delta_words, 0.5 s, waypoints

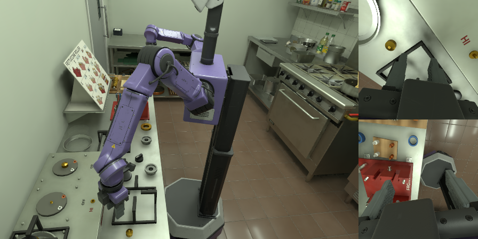R -142 523 1409, 0 100 0, 91 0 42, 94. L -158 691 461, 0 100 0, -75 0 66, 40. Base. Camera 771, 5 55 83, 100 -9 0

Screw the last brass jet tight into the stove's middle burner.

R right 0 L right 51 down 32 near 39 ccw 35 B500500500
